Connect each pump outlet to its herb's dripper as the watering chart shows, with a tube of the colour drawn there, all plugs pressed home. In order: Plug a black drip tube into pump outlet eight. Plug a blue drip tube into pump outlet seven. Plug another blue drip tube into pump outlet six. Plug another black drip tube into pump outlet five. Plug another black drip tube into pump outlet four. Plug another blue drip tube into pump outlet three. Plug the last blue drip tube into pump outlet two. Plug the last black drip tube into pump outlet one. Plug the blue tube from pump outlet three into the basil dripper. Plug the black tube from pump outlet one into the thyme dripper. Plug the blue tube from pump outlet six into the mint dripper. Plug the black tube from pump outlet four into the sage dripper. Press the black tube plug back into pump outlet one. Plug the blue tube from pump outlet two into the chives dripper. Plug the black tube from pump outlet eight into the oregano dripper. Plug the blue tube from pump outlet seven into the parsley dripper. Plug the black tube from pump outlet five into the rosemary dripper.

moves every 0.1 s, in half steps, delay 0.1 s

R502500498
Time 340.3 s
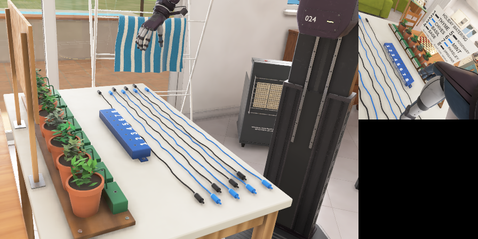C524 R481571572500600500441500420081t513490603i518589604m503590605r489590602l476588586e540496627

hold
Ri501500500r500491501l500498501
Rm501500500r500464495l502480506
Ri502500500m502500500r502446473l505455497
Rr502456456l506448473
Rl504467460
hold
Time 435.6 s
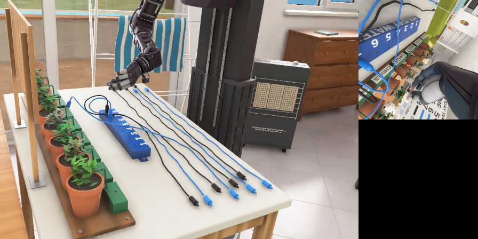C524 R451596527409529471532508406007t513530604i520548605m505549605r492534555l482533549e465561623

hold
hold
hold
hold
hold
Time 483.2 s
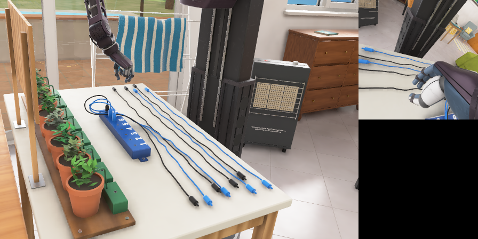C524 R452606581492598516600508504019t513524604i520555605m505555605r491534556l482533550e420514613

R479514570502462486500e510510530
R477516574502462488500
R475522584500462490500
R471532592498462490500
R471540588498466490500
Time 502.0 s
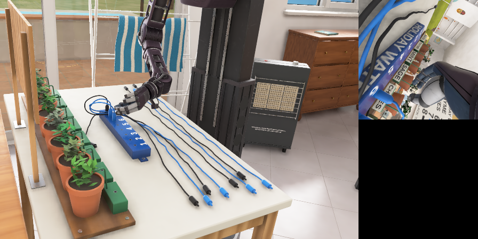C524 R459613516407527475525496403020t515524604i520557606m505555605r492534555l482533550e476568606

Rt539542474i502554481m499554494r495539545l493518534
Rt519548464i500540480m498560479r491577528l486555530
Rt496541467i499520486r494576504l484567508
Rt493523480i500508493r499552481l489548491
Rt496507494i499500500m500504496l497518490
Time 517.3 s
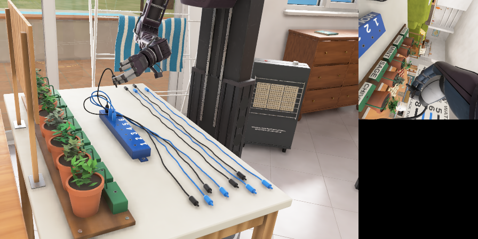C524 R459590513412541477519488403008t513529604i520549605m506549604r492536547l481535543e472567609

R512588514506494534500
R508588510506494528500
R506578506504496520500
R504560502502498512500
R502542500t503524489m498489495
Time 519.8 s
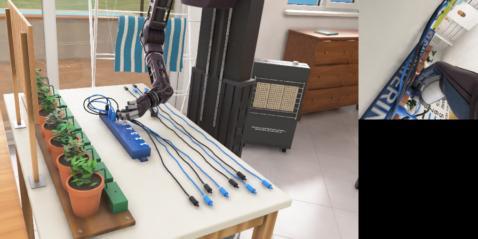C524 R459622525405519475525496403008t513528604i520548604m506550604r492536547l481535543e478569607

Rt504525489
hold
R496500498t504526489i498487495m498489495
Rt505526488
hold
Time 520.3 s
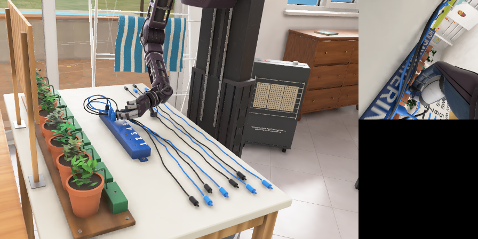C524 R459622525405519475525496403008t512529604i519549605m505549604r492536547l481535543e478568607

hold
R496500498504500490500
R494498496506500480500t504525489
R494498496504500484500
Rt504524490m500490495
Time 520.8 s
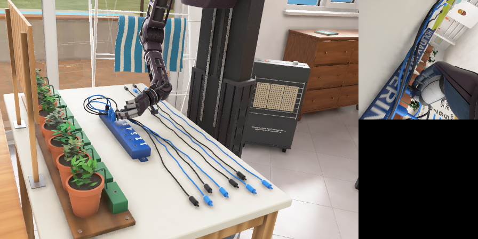C524 R459621525407527475525496403008t513529604i519549605m504549604r492536547l481535543e477568609

R492500498
hold
Rt503523490i499488495m500491496
hold
R492502496
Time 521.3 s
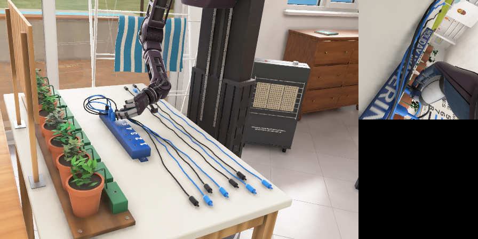C524 R458621525407528475525496403008t513528604i520549605m505549604r492536547l481535543e476568609

Rt503522491
Rt503521491i497489495m499492496
R494502498t503521492
Ri498490496
Rt503523490i498489495m499491495
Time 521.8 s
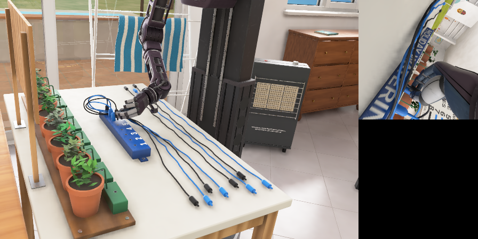C524 R458621525407528475525496403008t513528604i519549604m505549604r492536547l481535543e476568609

Rt504525489i498487495m499490495
hold
R492502496t504529486i498485494m500488494
R490502496i498485493
hold
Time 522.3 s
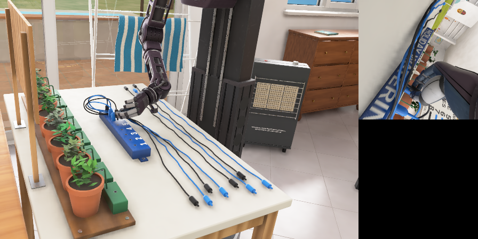C524 R458621525407528475525496403008t513528604i518548605m506549604r492536547l481535543e476568609

Rt504528487i499486494m498489495
R490502496
Rt504527487i500487494m498490495
Rt504526488i500487495
Ri499488495
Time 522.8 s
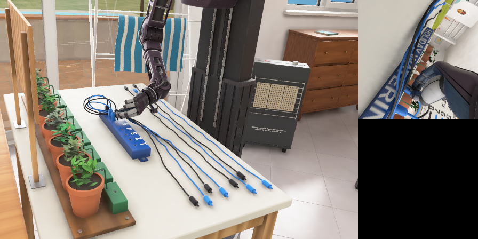C524 R458621525407528475525496403008t512528604i520548604m506549604r492536547l481535543e476568609

Rt504525489m498490495
Rt504524490i497489495
Rt504523490
Rt504524490
Rt505526488i498487495m500489495
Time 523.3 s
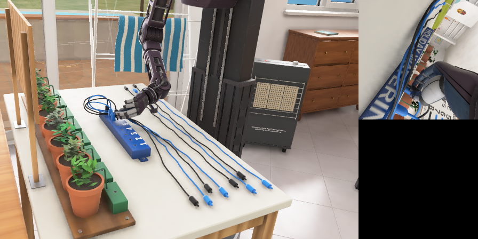C524 R458621525407528475525496403008t512528604i519549604m505549604r492536547l481535543e476568609

R496502498t505528487i498486494m500488494
R504500500
R510492502
R514482502500500502500
R512470500500500504500t504526488i499487494m498489494
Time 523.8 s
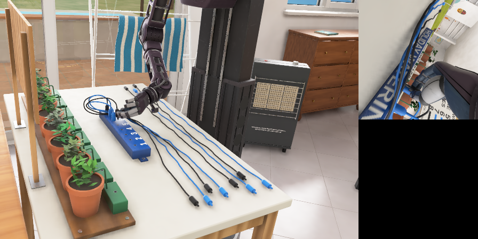C524 R459620525407528475525496403008t513529604i519549604m507549604r492536547l481535543e476568610

R510466494498500506500
R504472480t504525489i498488495m498489495e496500492
R502482466500500504500e498502476
R500490462500500504500e502504470
R502494464e506506472
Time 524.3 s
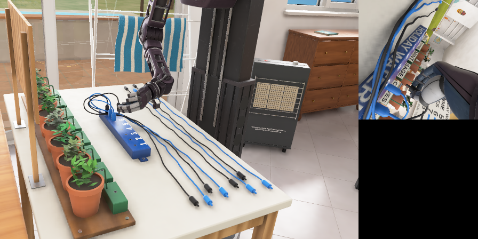C524 R460614520406525475525496403008t513529604i519549605m505549604r492536547l481535543e476568608

R502496474500500502500t504524490m499491495e504504478
R502496480
R500498488
hold
Rt503525489
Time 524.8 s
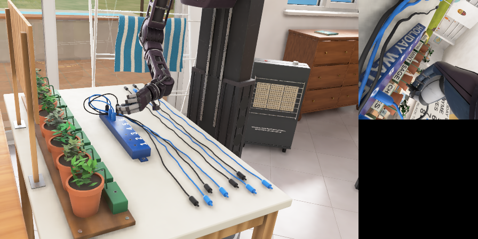C524 R460613516406524475525496403008t514528604i518549605m504548604r492536547l481535543e477568605

hold
hold
R504510498512500510500
R504520498522500518500
R504526498518500516500t502525489
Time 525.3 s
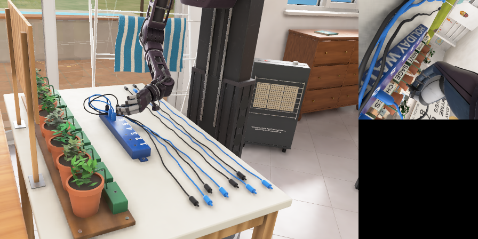C524 R460614516405521476525502403008t514529604i518549605m504548604r492536547l481535543e477569604

R502528500
R502524500
R500520498
R500514498
R500510498
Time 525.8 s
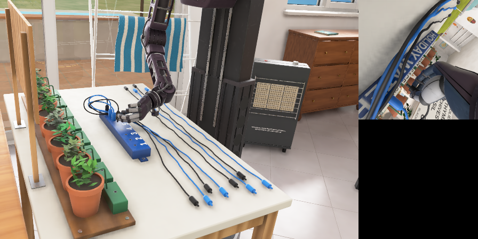C524 R461620516404517477525509403008t513529604i518549605m504549604r492536547l481535543e480569600

hold
hold
hold
R502504500498500498500
R504508500496498498500t501525489i499487495
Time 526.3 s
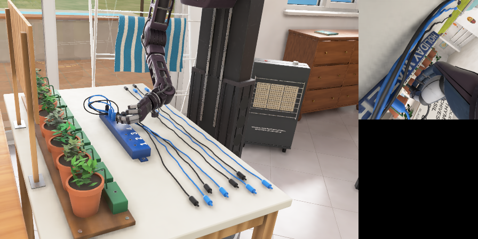C524 R461621516404518477525508403008t513529604i518549605m504549604r492536547l481535543e480569599

R504508500496498498500
R502506500498500500500
R500506498
R500506498t503523490i498488495
hold
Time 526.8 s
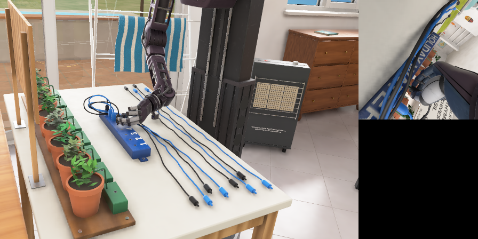C524 R461622516404518476525506403008t511529604i519548605m504550604r492536547l481535543e480569598

Rt504522491i498489496m500490496
hold
Ri499489495
Rt505521491
Rt505520492i499490496m501491496
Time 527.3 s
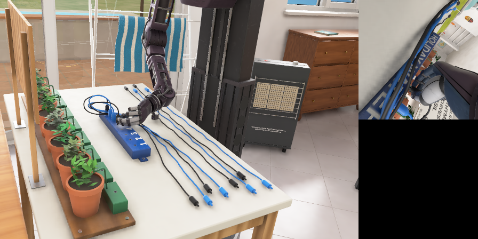C524 R461623516404518476525506403008t510529604i520548605m504550605r492536547l481535543e480569598

R500502500500500498500t505519492i498491496
R500504500500500496500t505520492m500491496
R500506500502500496500
R498508500502500494500
R498510502502500494500t506523490i498490495m499489495
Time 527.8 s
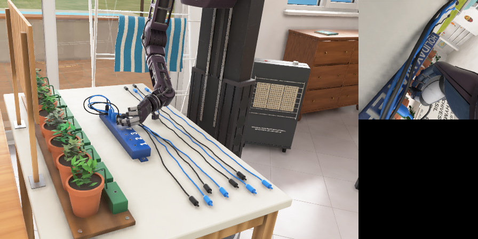C524 R461623516405520476525505403008t510529604i520548604m505550605r492536547l481535543e480569598

R498510502502502494500t508524490i498489496
R498512502504502494500t509525489i498489495m500488494
Rt510526487i498489495m500486493
Rt511526488
Ri498491496
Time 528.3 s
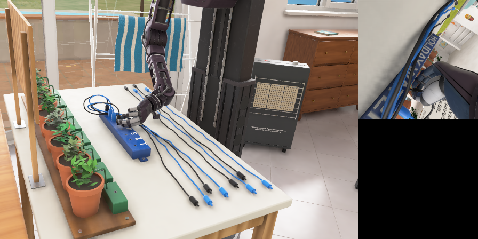C524 R461624516406523477525506403006t508530603i519545603m504551605r492536547l481535543e480569599

R494506502500500498500t512526488
hold
hold
R496504502t510520492i500493497m502489495
R496502502t504507498i500498499m501496498
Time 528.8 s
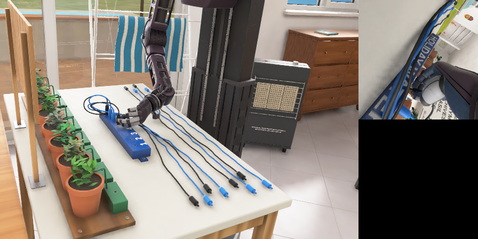C524 R461624516406524477525505403006t508530603i518546603m503551605r492536547l481535543e480569599

Rt500499500i500501500m499501500
R494502500502500498500t499497500i500503500m498503500
R494498500504496486500t500496500i500503500m499503500
R496490500506492474500i499502500
R498486502508490466500t500498500i499500500
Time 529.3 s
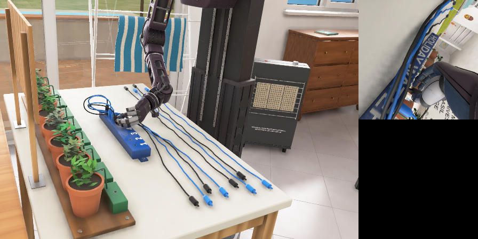C524 R460624516408531476527505404013t508526604i519549604m502554605r492536547l481535543e479569601

R498484500510490466500
R496486500510488464500t502499500i501502501m501500500r500498502l500499503
R496486498510488466500t503499500i501504501m502500500r500499502
R496486498510488466500t504499501i501504501m502500500r500498506l501498505
R498488498512488466500i501503501m502500500r500500504l501500503
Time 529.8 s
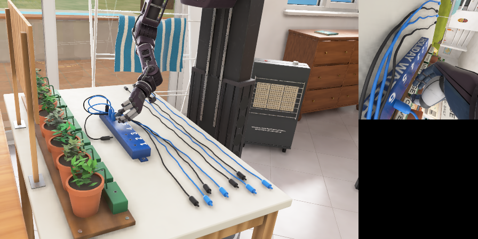C524 R460621517424558472537504407017t510524604i519552604m504555605r492535549l481534545e470566609

R496488498514488464500i501502501r500499502
R496488498514488464500t501500500r500500502l500500501
R496490498514488466500l500500501
R496490500516488466500
R496492498518488466500r500500502l500500501
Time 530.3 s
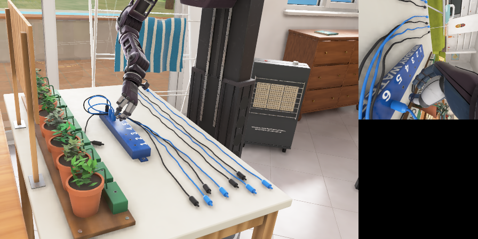C524 R460619517447580473548502412018t512524604i520554606m505555605r492534553l482534548e454559608

R494494498518488468500
R494498498518488468500
R496498498518488468500
R496498498516490474500l501499501
R496498498514492482500
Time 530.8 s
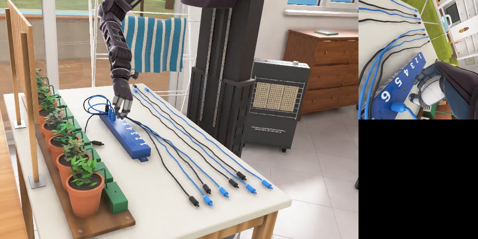C524 R459618517476595482558500419018t512524604i520554606m505555605r492534555l482533549e436544597

R498500498508496490500
hold
hold
hold
hold
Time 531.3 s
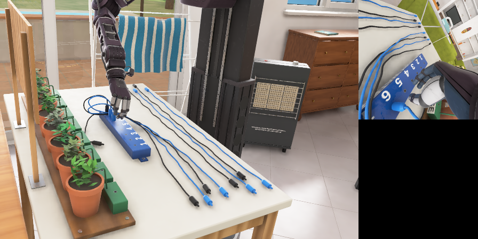C524 R459618517480597485560500420018t512524604i520554606m505555605r492534555l482533550e433541594

R502490500
R502480500
R498472504
R496470512
R490478524
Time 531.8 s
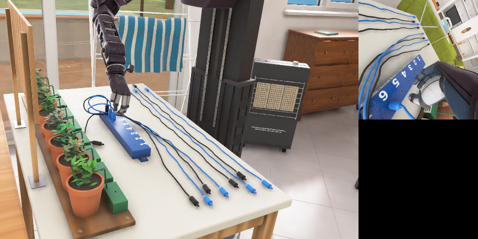C524 R458613518480597485559500420018t512524604i520554606m505555605r492534555l482533550e431539597

R484492534
R482508536
R486520530
R492528518
R498528508
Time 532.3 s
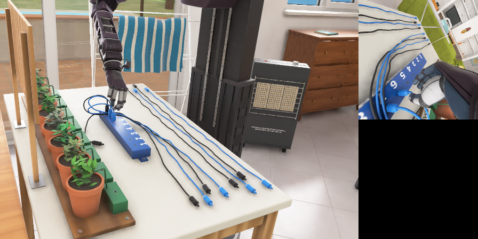C524 R455615525480597485559500420018t512524604i520554606m505555605r492534555l482533550e430537602

R502524502
R502518500
hold
hold
R502500498
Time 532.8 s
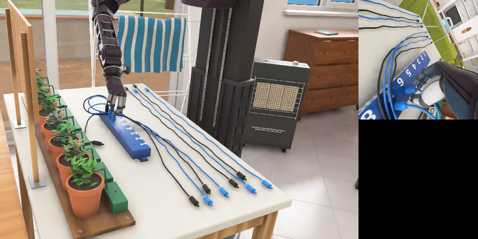C524 R455619525480597485559500420018t512524604i520554606m505555605r492534555l482533550e431539601

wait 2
R500500498t500505500i500494500m500495500
R498500498
Ri500494500m500495500
Rt500504500m500496500
R502500500t501506498i499495498m500497498
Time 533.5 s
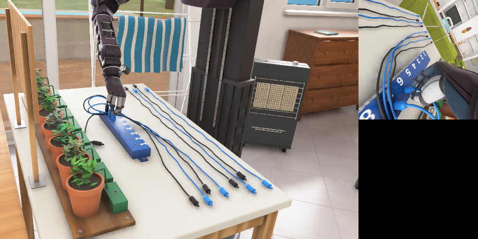C524 R454619525480597485559500420009t512528604i520549606m505550605r492534555l482533550e431539601

R504502500r500500499l500500499
R504506500t501506498i499495498m500497498r500500498l500500498
R502508502m500496499
R502508504i500497500m500497500r500500498
R500510504
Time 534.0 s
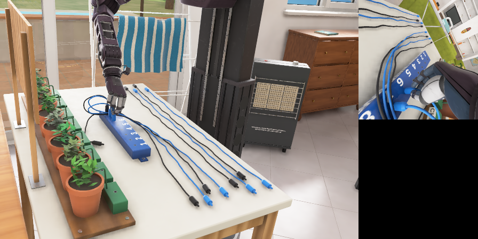C524 R455619525480597485559499420004t513531604i520546605m505548604r492534554l482533548e431539601

R502510502t501506498m500496498
R502510502t501507498i499496499m500495498
R502510500t501508497i499496498m500494497l500501499
R502510498t502509497i499495498m500493497r500500499
R500510500t502510497
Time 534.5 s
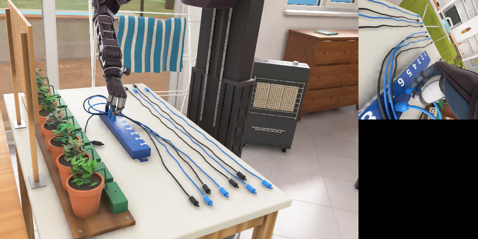C524 R455620525480597485559499420003t512532603i520546605m505549605r492534552l482534547e432539601

Rt502511496m499492496r500501499l500500499
Rt502512496i498494498m499491496r500501499
Rt503513496r500501499l500500499
Rt503514495i498493497m500490495r500500499
Rt504515494m500489495r500500499l500500499
Rt504516494i498492497r500500498
R500508502t501508497i499496498m500494497r500500499
R500504500t499500500i500500501m499500500r500500501l500500501
R500502500t499498500i500502500m499502500l500500501
R502500500t500496500i500504500m500504500
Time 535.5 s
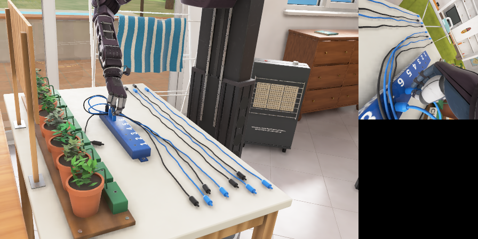C524 R455620525480597485559499420003t512532603i520546605m505549605r492535550l482534546e431539601

R508494502t500493500i500508499m500506499r500500501l500500501
R518484510t501492501i500509500m500505500r500499502l501499502
R530466520500502498500t501496501i500506500m500502500r500499503l501499502
R538446524500508496500t501498501l501499502
R524434510500516492500i500499500e494488532
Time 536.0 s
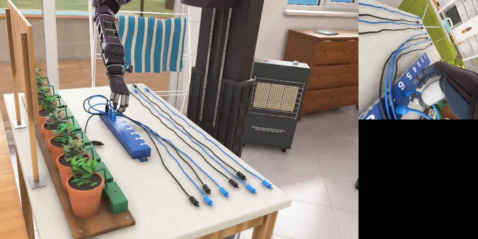C524 R459615528481597485559499419019t512524604i520555605m505555605r492534553l482533548e432539607

R494430480500524488500i500499500r500500502l500500501e486480508
R466446454500528484500
R454474442502532484500l500500501
R452498442502534484500
R456508446500534484500
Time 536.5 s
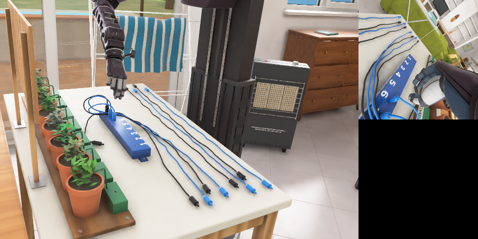C524 R454603521489599490538494408019t513524605i520555605m505555605r492534556l482532550e430537604

R462512452500534484500
R464514456500534484500
R464516454500536486500
R464518452500536486500
R464524448502536486500
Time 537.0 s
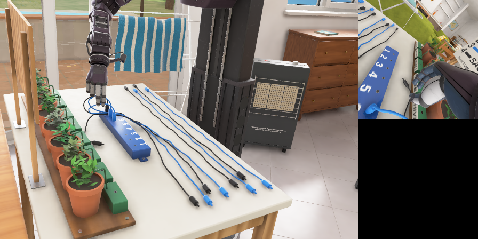C524 R444607508501600492508491401019t513524605i520555605m505555605r492534556l482532550e433542596

R464534442502534486500
R472546440500532488500
R486554450500526492500
R502554464500518496500
R510546480500510498500
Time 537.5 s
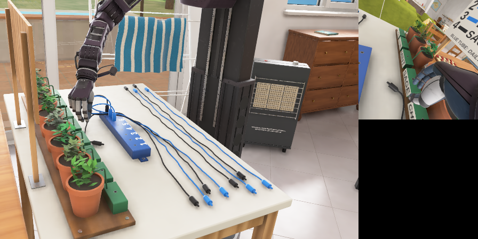C524 R438617495510599491481494402019t513524605i520555605m505555605r492534556l482532550e442548581

R512530490
R508514496
hold
hold
R518512498m501501501
